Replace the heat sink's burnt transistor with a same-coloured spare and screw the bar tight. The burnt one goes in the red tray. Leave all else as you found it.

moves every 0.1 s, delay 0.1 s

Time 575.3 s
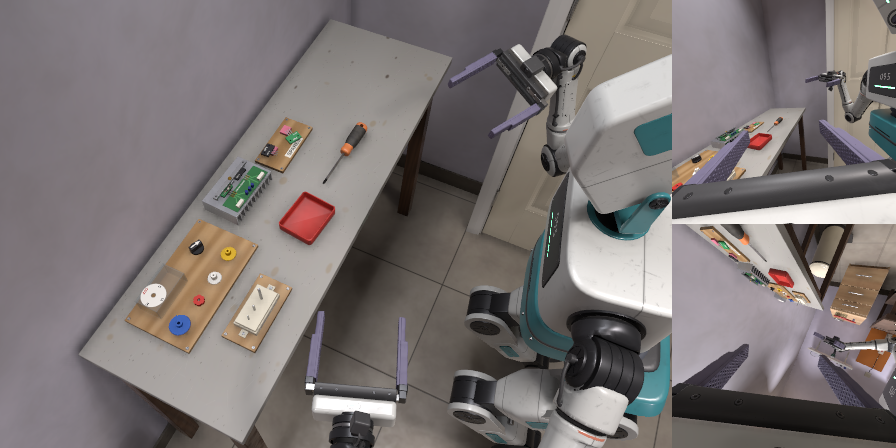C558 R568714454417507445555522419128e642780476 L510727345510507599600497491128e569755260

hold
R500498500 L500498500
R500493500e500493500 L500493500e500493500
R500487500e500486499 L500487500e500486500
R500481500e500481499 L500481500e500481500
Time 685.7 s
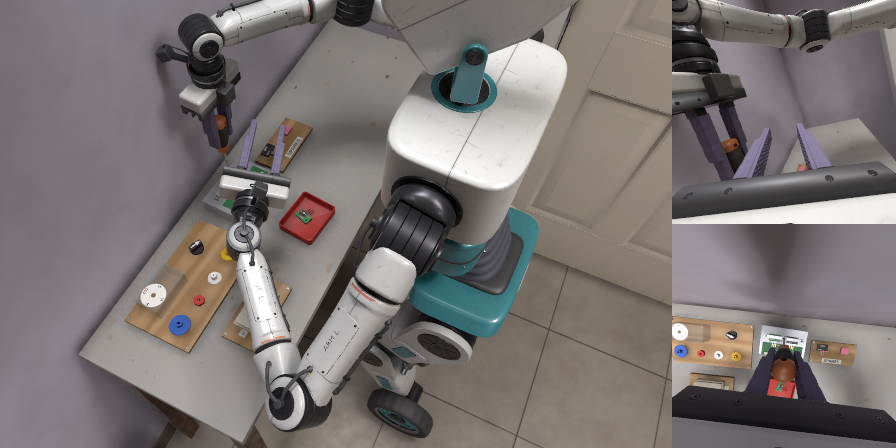C558 R438727446495600502556501583032e507667481 L464716446511495599598520490046e484725309

R501503500497554501500
R500503500497554501500
R500503500497554501500e501498501
R501503500497555501500
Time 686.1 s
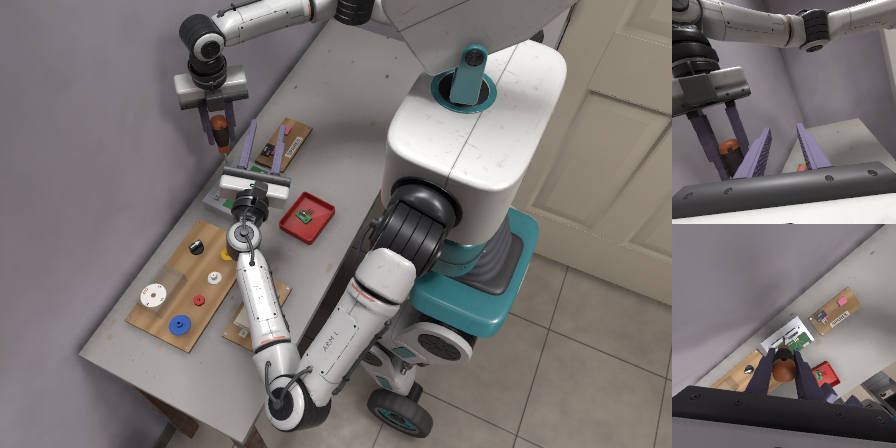C558 R438727446495600502598505518032e507666481 L464716446511495599598520490046e484726309

R501503500497555502500
R500502500498549501500
R500498500499523500500
R500493500501493500500
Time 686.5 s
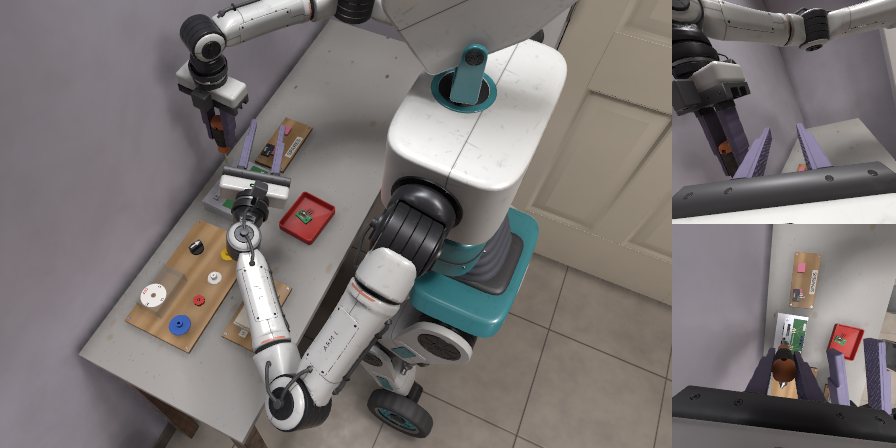C558 R439727446495600503586506449032e507666481 L464716446511495599598520490046e484725309

R500492501502466499500e501495499
R499496500502449499500e500496499
R499500500502442499500
R499500500503441498500
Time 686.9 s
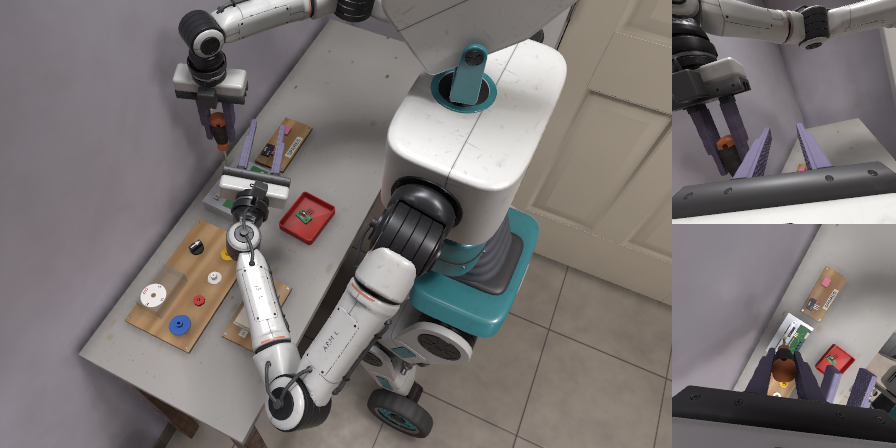C558 R438725446494600502600506503032e508664481 L464716446511495599598520490046e484725309

R499500500503440498500
R499500500503440499500e499501499
R500500500503440499500
R500499500503440499500
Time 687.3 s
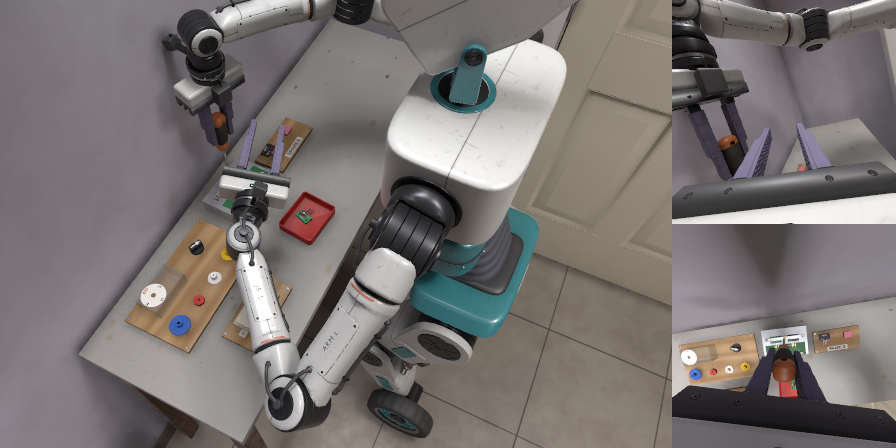C558 R438725446495600502551501586032e507666481 L464716446511495599598520490046e484725309

R500500499503440498500e500499497
R499500499503441498500
R499500499503441499500
R500500499503440499500
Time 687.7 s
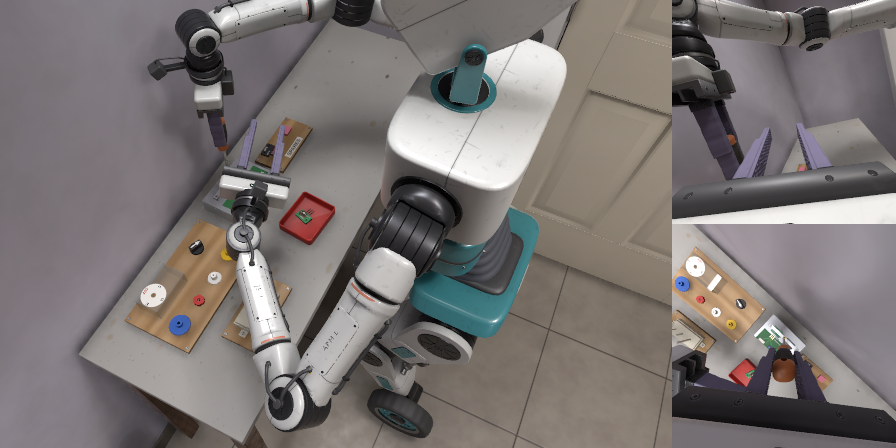C558 R438725446496600501476498597032e507666479 L464716446511495599598520490046e484725309

R501501500503440499500
R501503499503445499500e500499500
R500506499
R500507500500496500500
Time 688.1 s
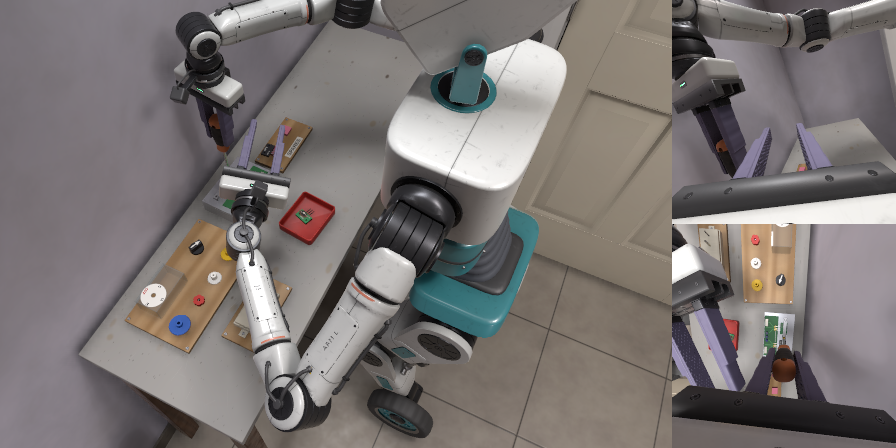C558 R438726445496600502413495549032e507667479 L464716446511495599598520490046e484725309

R500505500499504500500
hold
hold
R500503500499523500500
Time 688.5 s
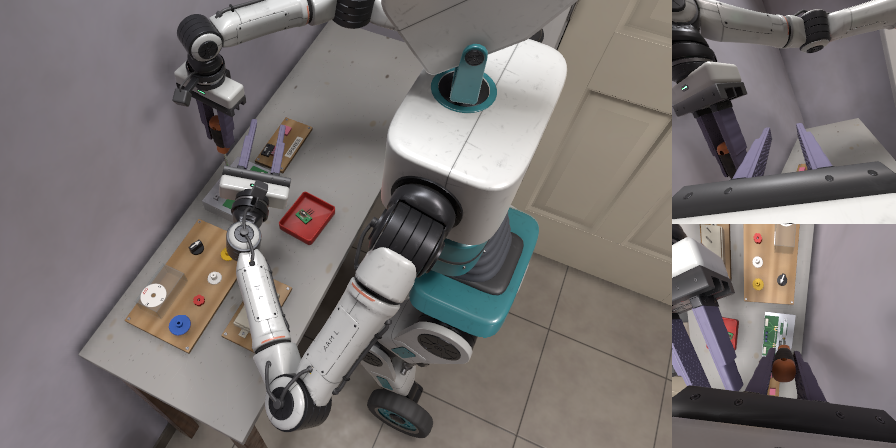C558 R438727445495600502414495551032e507667480 L464716446511495599598520490046e484725309

R500503500498545501500
R500503501497554501500
R499503501497554501500e501499501
R500503501497554501500
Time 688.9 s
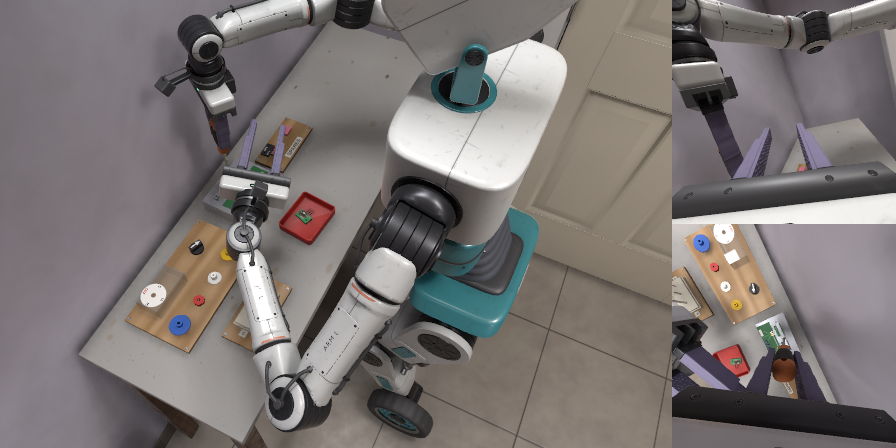C558 R438727446495600502460496592032e507668480 L464716446511495599598520490046e484725309

R500503501497555501500
R500503501496555501500
R500503501496554501500e501498503
R500503501497554501500
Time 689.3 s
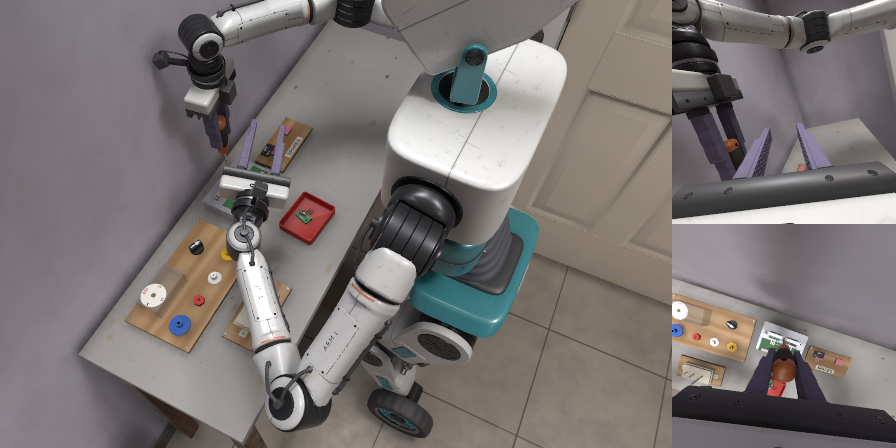C558 R438727446495600502538500593032e507667481 L464716446511495599598520490046e484726309

R500503500497554501500
R501503500497555501500
R501503500497555502500
R501503500497554501500e501498502
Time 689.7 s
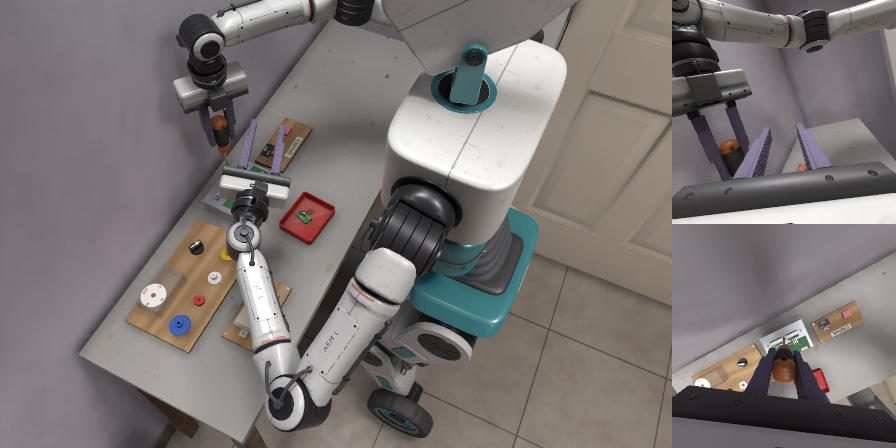C558 R438727446494600502593504537032e507667481 L464716446511495599598520490046e484726309

R500503500497554501500
R500503500497555501500
R500502499498549501500
R500498500499523501500
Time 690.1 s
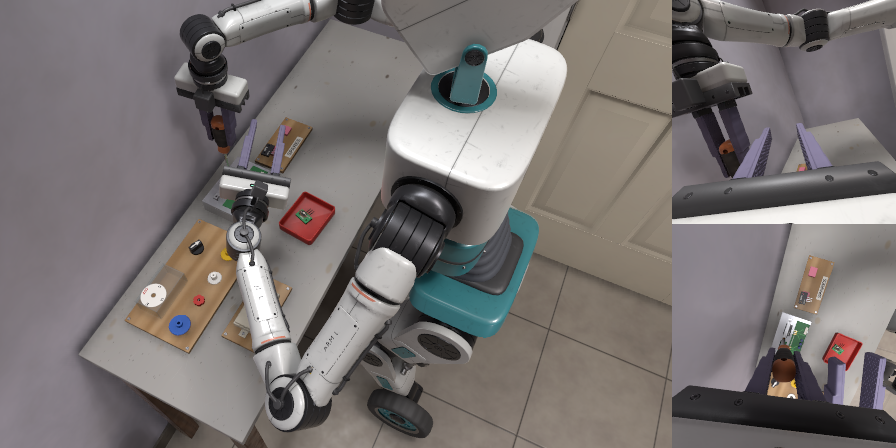C558 R439727446495600503588506453032e507666481 L464716446511495599598520490046e484725309

R500493500500493500500
R499493501501467499500e501495499
R499497500503449499500e500496498
R499499500503442499500
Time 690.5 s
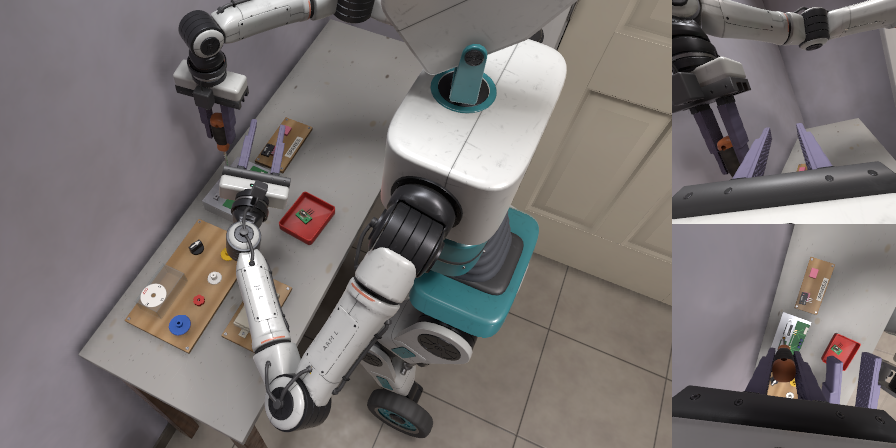C558 R438726446495600502598506480032e508665481 L464716446511495599598520490046e484726309

R500499500503441498500
R499500501503440498500
R499500500503440499500e499500499
R499500499503440499500
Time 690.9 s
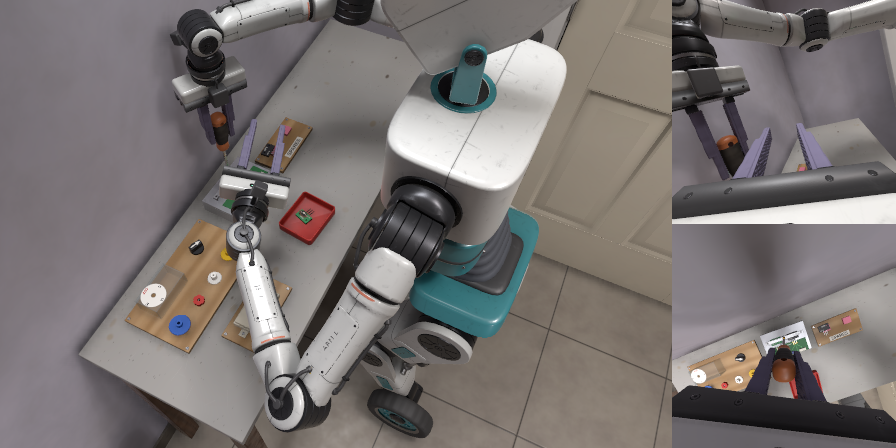C558 R438725446495600502577503564032e507666481 L464716446511495599598520490046e484725309

R500500500503440499500
R500500499503440498500
R499500500503441499500e500498498
R500500499503441499500
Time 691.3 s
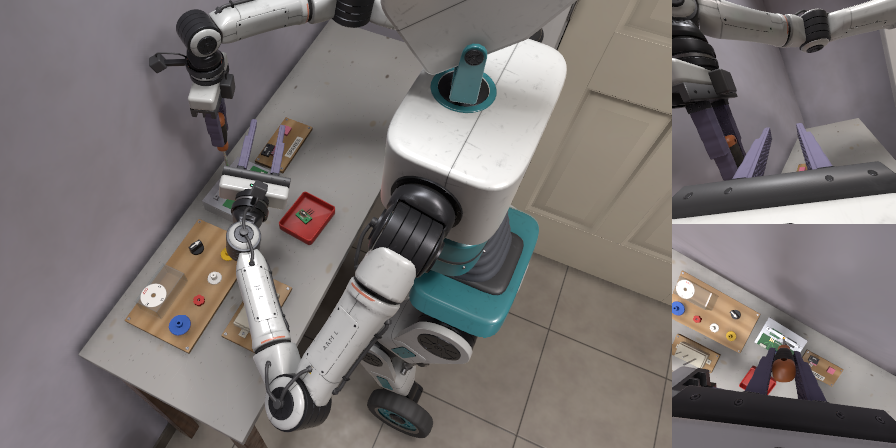C558 R438725446496600501498499600032e507667480 L464716446511495599598520490046e484725309

R500499499503440499500
R500501499503440498500
R500503499503445499500e499502499
R501506499
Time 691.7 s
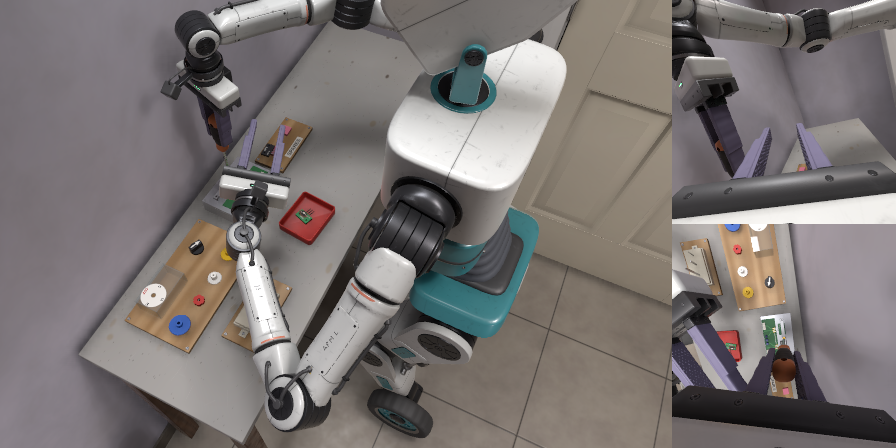C558 R438726445496600502416496554032e507667479 L464716446511495599598520490046e484725309

R501507500500500500500
R500505501499527500500
R500503501498544500500e500500499
R500503501497552501500
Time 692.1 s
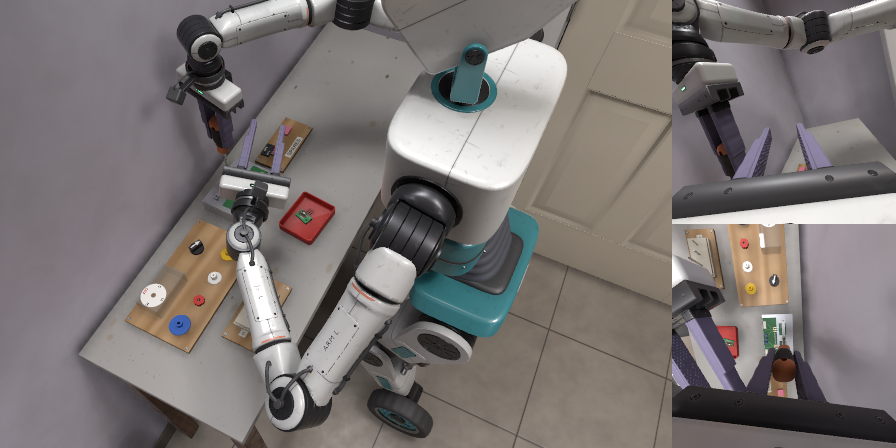C558 R438727445495600502428495569032e507668480 L464716446511495599598520490046e484725309

R500503501497554501500
R500503501497554501500e500498501
R500503501497554501500
R500503501497555501500
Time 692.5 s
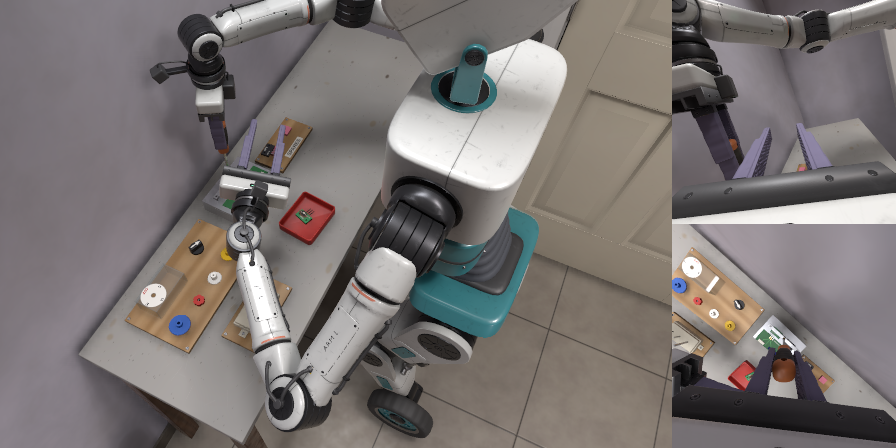C558 R438727446495600502508499600032e507667480 L464716446511495599598520490046e484726309

R500503501497555501500
R500503500497554501500
R501503500497554501500e501497502
R501503500497554501500
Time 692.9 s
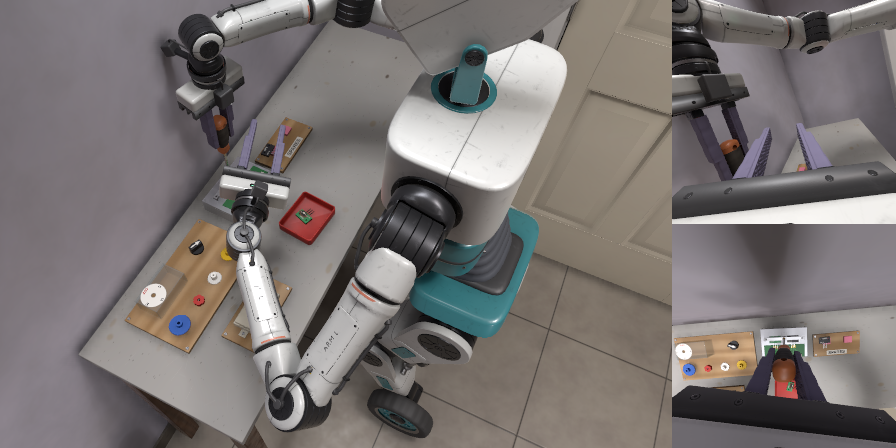C558 R438727446495600502571502571032e507667481 L464716446511495599598520490046e484726309

R501503500497554501500
R501503500497554501500
R501503500497555501500
R500503500497555501500e501497500
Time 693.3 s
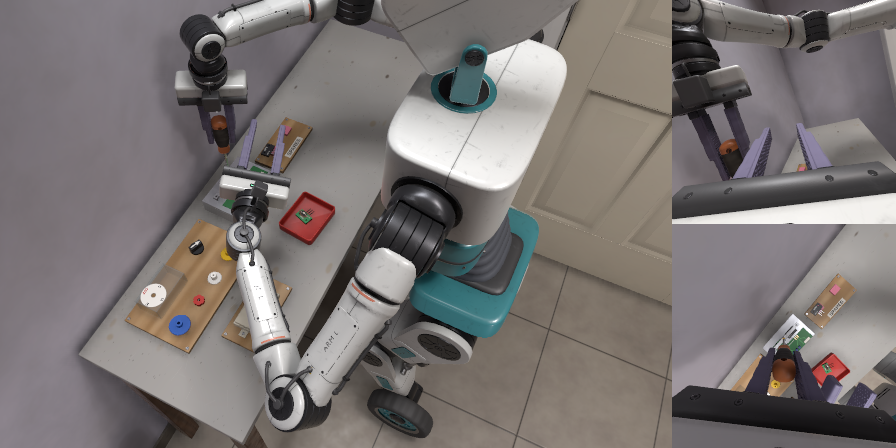C558 R439727446494600502600506498032e507666481 L464716446511495599598520490046e484726309

R500502500498549501500
R500498500499523500500
R500493500501493500500
R500493500502466499500
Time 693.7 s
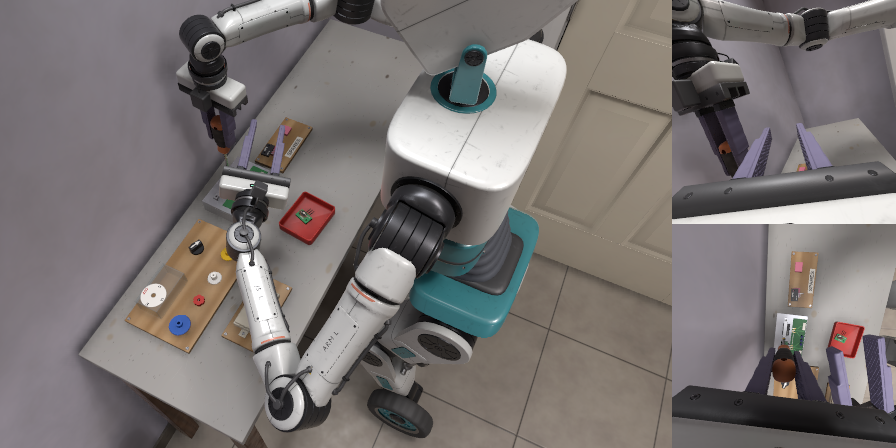C558 R439726446495600503589506456032e508665481 L464716446511495599598520490046e484726309

R499496500502449499500
R499500501502442499500e500500502
R499500501503441499500
R500499500503440499500
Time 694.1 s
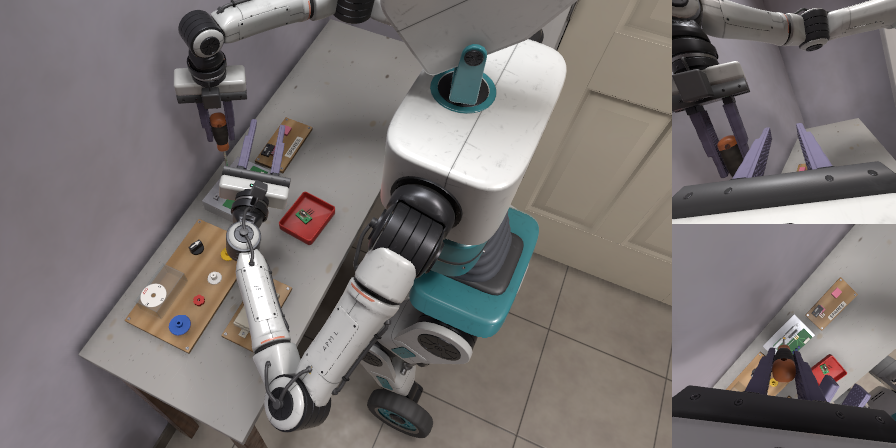C558 R438726446494600502594505535032e508665481 L464716446511495599598520490046e484725309

R500500499503440498500
R499500500503440498500e499500496
R499500499503440499500
R499499499503441499500
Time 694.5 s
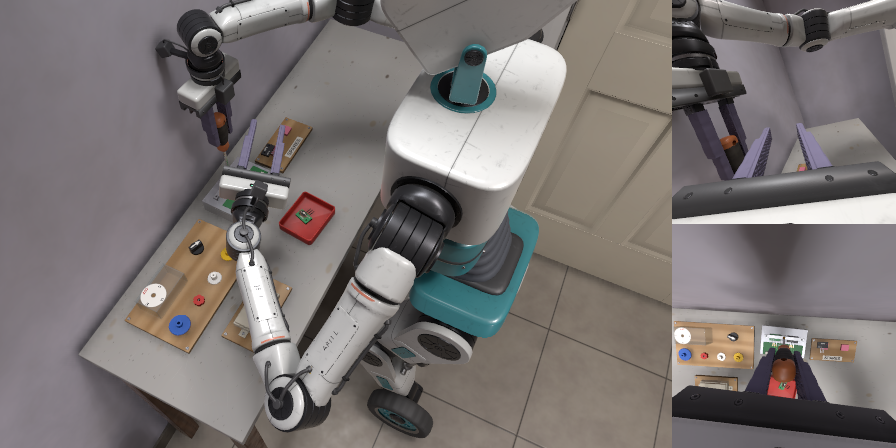C558 R438725446495600501531500595032e507666480 L464716446511495599598520490046e484725309

R500500499503441499500
R500500499503440499500e499500498
R500500499503440499500
R500501499503440499500
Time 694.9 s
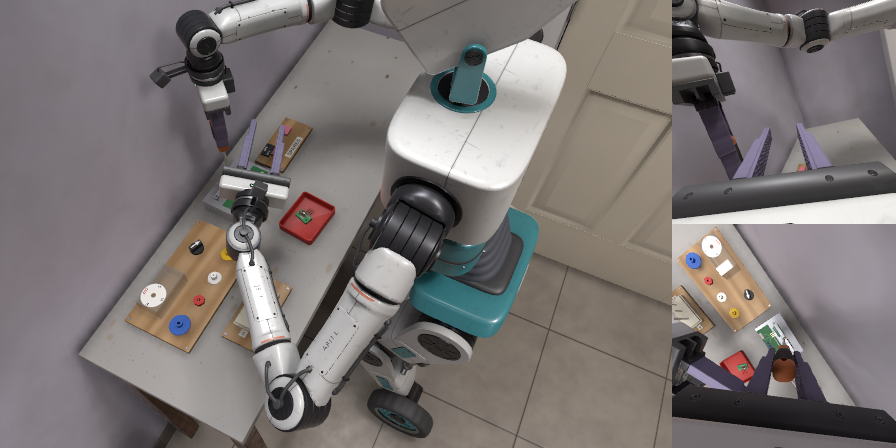C558 R438726446496600501455497589032e507667480 L464716446511495599598520490046e484725309

R501503499503445499500e499501499
R500505500502470499500
R500507500501496500500
R500505500500505500500
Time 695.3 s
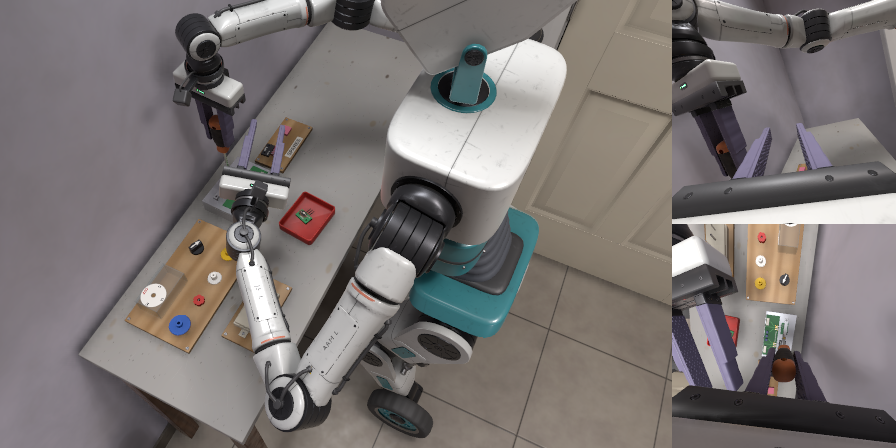C558 R438727445496600502413495550032e507668479 L464716446511495599598520490046e484725309

hold
hold
hold
R500503500499522500500
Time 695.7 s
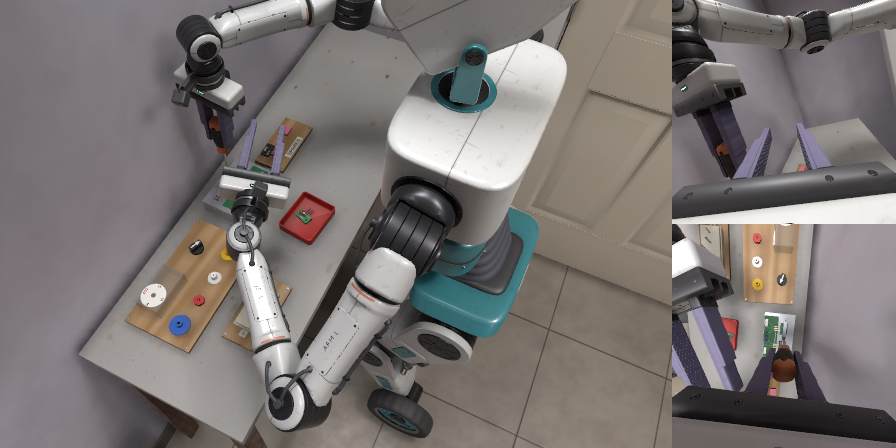C558 R438727445496600502414495552032e507668479 L464716446511495599598520490046e484725309

R500503501498545501500
R500503501497553501500e501499503
R500503501497554501500
R500503501497554501500
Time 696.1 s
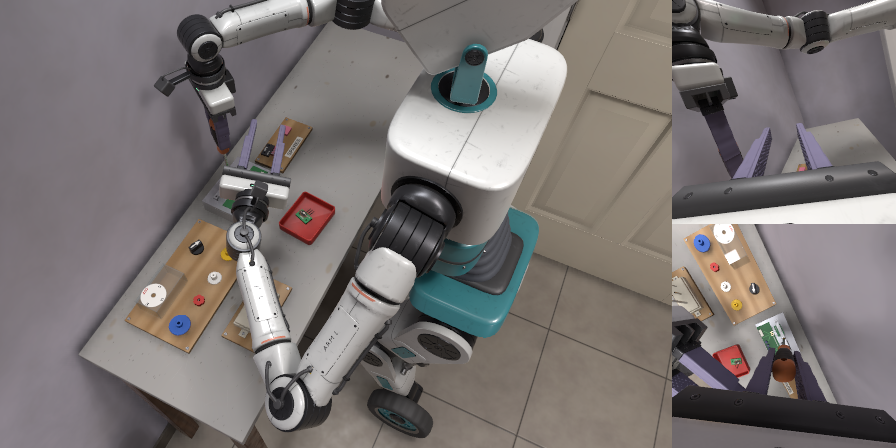C558 R438727446495600502460496591032e507668480 L464716446511495599598520490046e484725309

R500503501497554501500
R500503501497555501500e502499503
R500503501497555501500
R500503501497554501500
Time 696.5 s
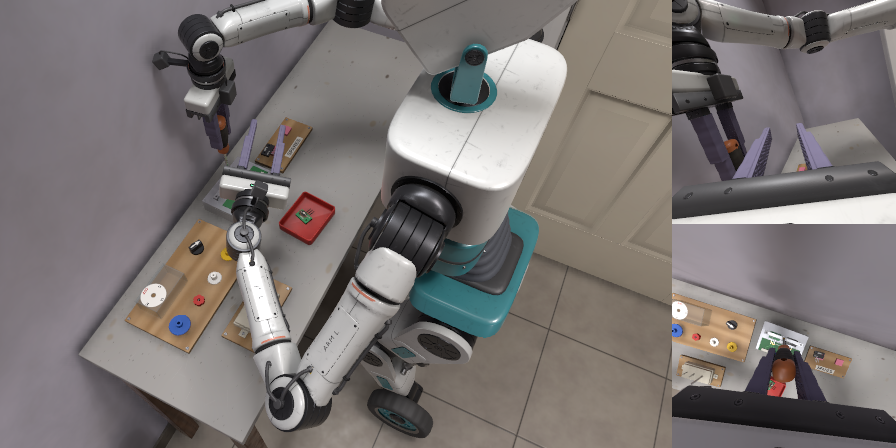C558 R438727446495600502547501588032e507667481 L464716446511495599598520490046e484726309

R501503500497554501500
R501503500497554501500e502497503
R501503500497554501500
R501503500497555501500
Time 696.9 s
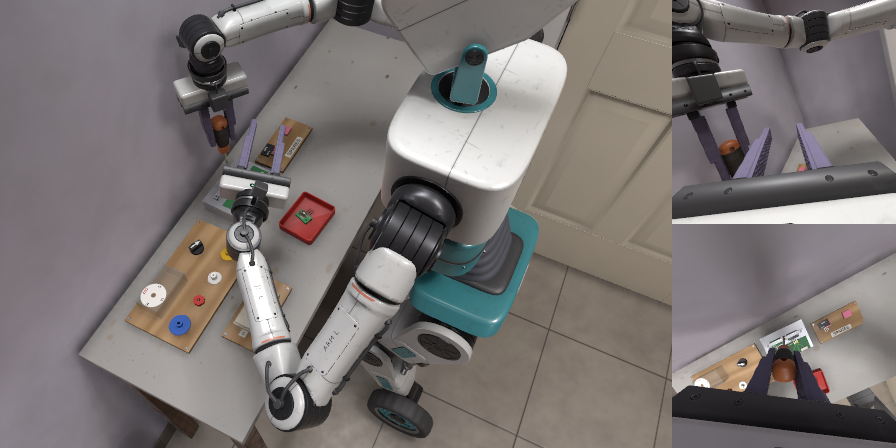C558 R438728446494600502593504538032e507667481 L464716446511495599598520490046e484725309

R501503500497555501500
R500503500497554501500
R500502500497549501500e500498500
R500498500499524500500
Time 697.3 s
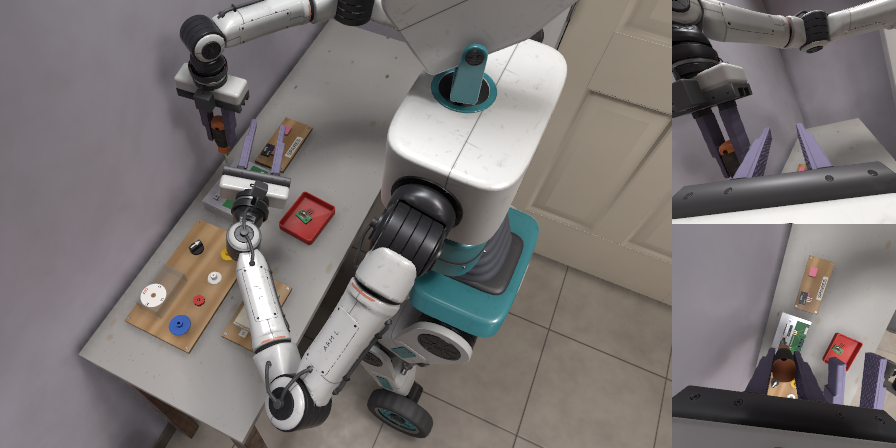C558 R439728446495600503588506453032e507666481 L464716446511495599598520490046e484725309

R500493500500493500500
R500493500502466499500
R500496501503449499500
R499499500503442499500e500500500
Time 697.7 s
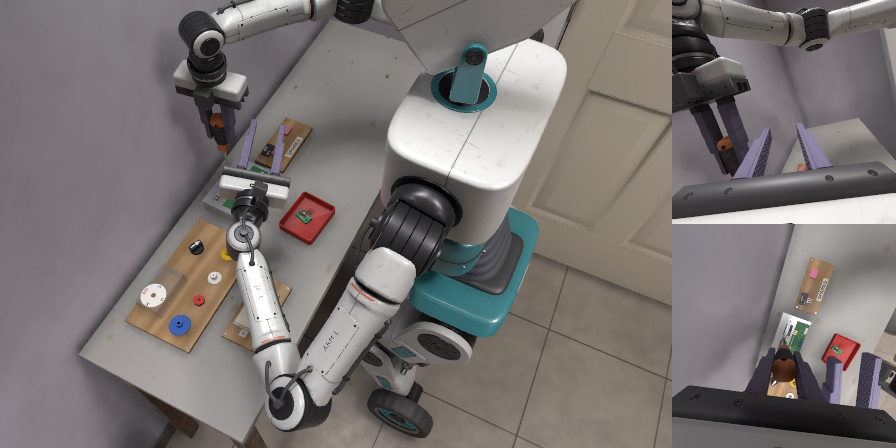C558 R439726446495600503598506480032e507665481 L464716446511495599598520490046e484725309

R499500500503440499500
R499500500503440498500
R499500500503440498500e499500497
R499500500503440499500
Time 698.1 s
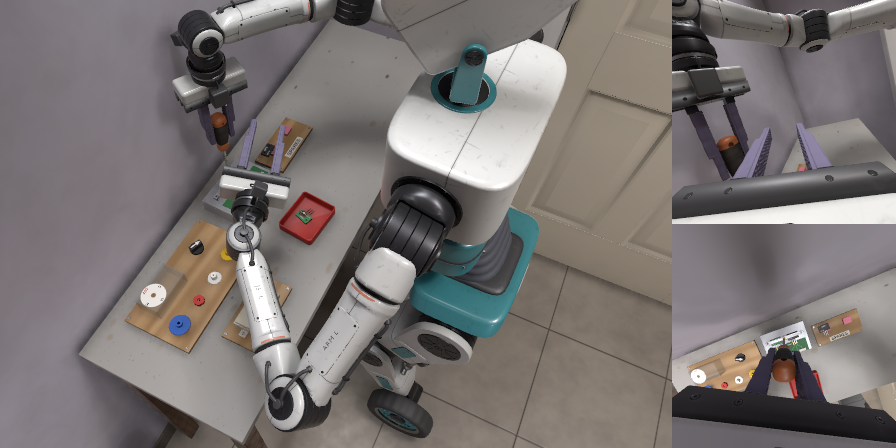C558 R438726446495600502569502572032e507666480 L464716446511495599598520490046e484725309

R499499500503441499500
R500500499503441498500
R500500498503440498500e499501496
R500500499503440499500
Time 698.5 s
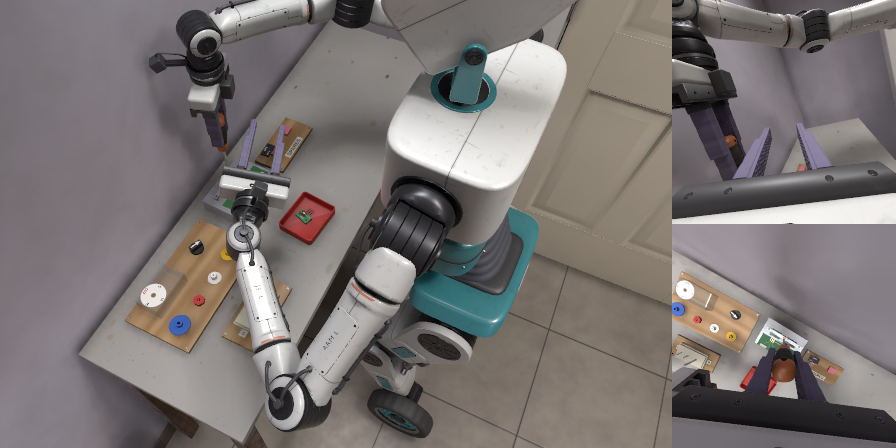C558 R438726446496600502487498599032e507667480 L464716446511495599598520490046e484725309

R500500500503440499500e500498499
R500501500503440499500
R500502499503445499500
R501505499
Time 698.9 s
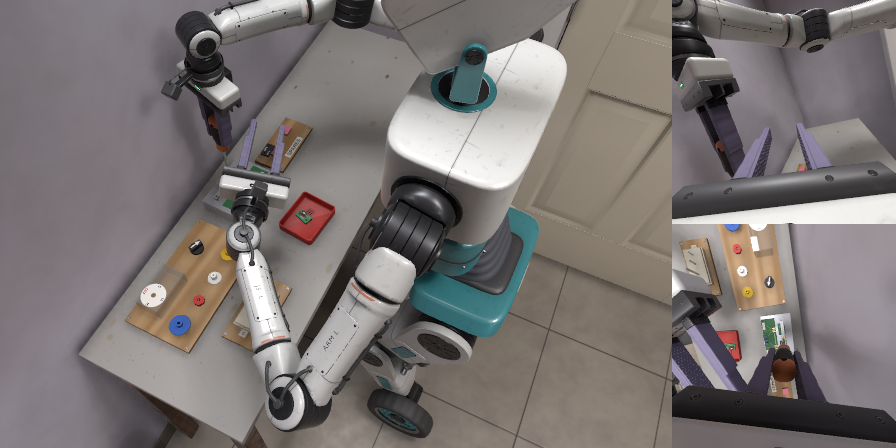C558 R438726445496600502421495561032e507667479 L464716446511495599598520490046e484725309

R500507500500500500500
R500506501498527500500
R500503501497544500500e500499500
R500503500497552501500
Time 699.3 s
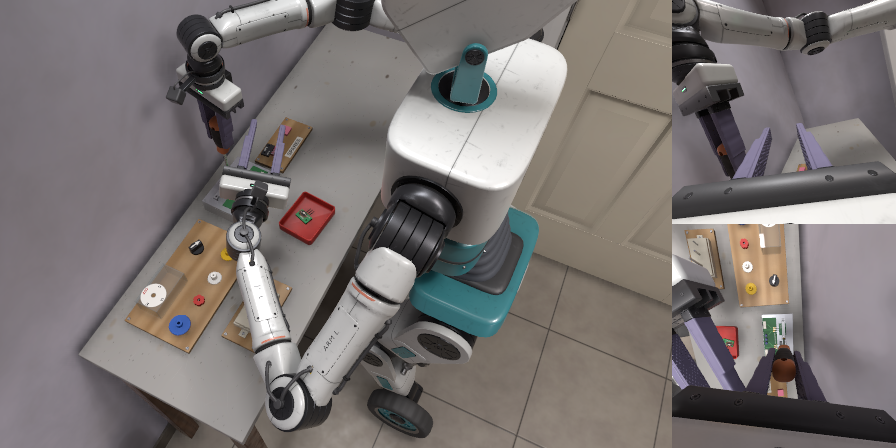C558 R438728446495600502428496569032e507669480 L464716446511495599598520490046e484725309

R500503500497554501500
R500503500497554501500
R500503501497554501500e500500502
R500503501497555501500
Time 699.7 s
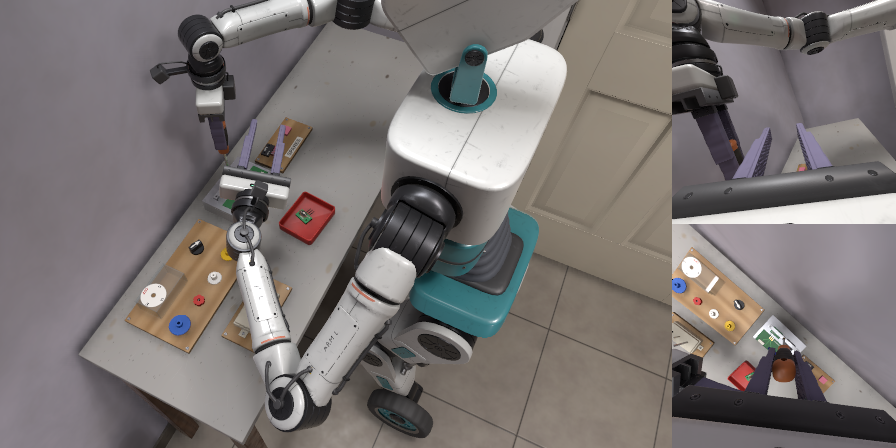C558 R438728446495600502499498600032e507668480 L464716446511495599598520490046e484726309

R500503501497555501500
R500503501497554501500e501500502
R501503501497554501500
R501503500497554501500
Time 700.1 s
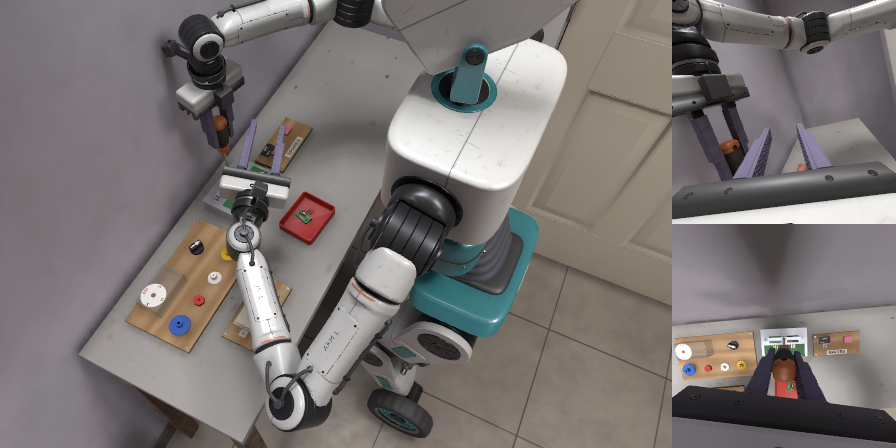C558 R438728446495600502571502571032e507668481 L464716446511495599598520490046e484725309

R501503500497554501500e501498502
R501503500497554501500
R500503500497554501500
R500503500497554501500
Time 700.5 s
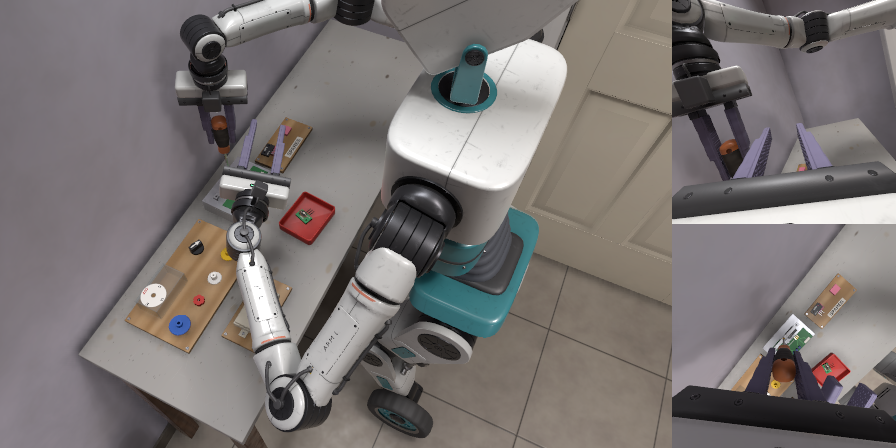C558 R439728446494600502600506498032e507667482 L464716446511495599598520490046e484725309

R500502499498550501500e501498499
R500498500499524501500
R500493500500493500500
R500492501502466499500
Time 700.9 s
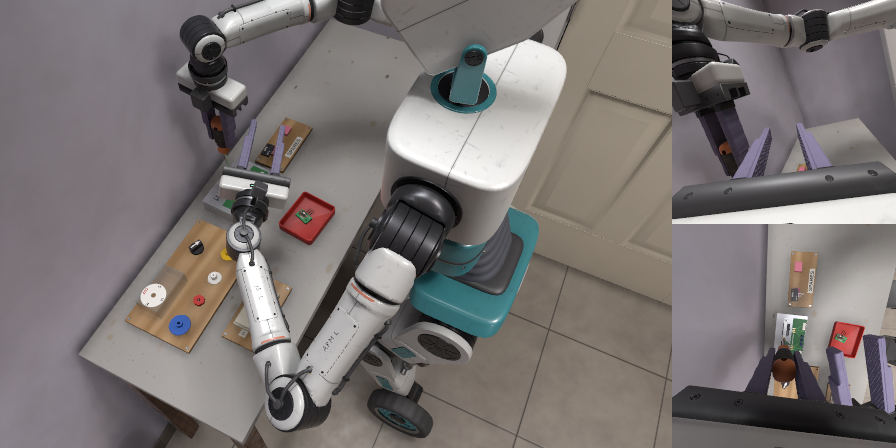C558 R439727446495600503587506451032e507666481 L464716446511495599598520490046e484726309

R499496500503449499500
R499500500503442499500e499501500
R499501500503440498500
R499500500503440498500
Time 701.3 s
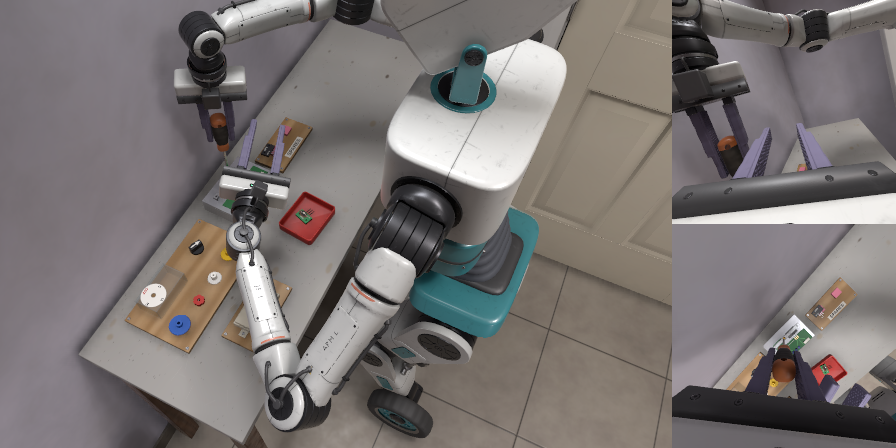C558 R438726446494600502597505524032e507666481 L464716446511495599598520490046e484725309

R499500499503440498500e501499498
R499499500503440499500
R499499500502441499500
R500500500503441498500
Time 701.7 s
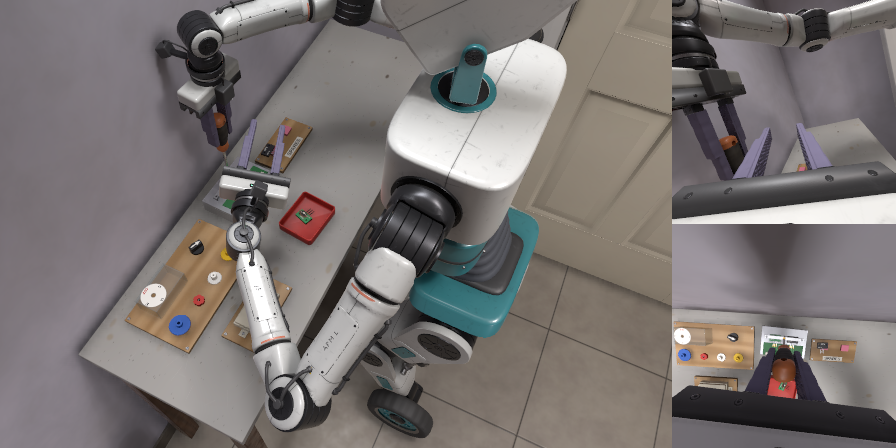C558 R438726446495600502541501591032e507666480 L464716446511495599598520490046e484725309

R500500499503440498500e500499496
R500500499503440499500
R500499499503440499500
R501501499503440499500
